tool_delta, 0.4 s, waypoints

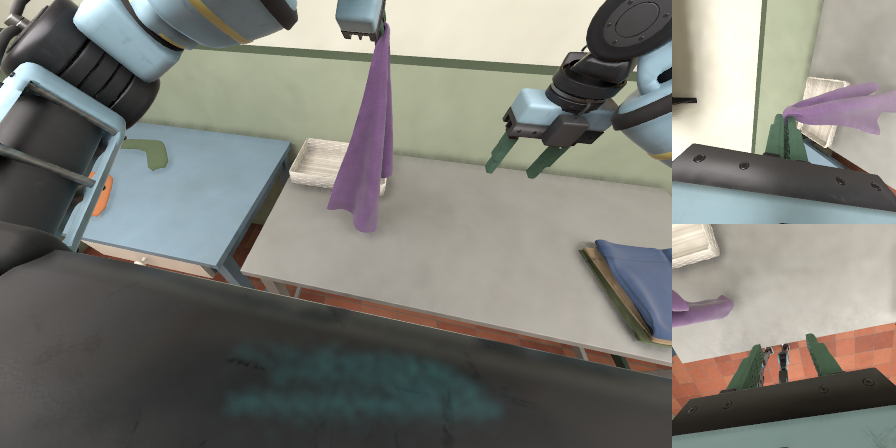R 317 254 326, 2 100 8, 98 0 -20, 60. L 66 84 469, 29 58 76, -20 82 -54, 4. Base. Head 12 52. Camera 625, 0 79 61, 100 0 0

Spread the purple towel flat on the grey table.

R500500497500500500500 L501498495501500500496 B500500500 E499500
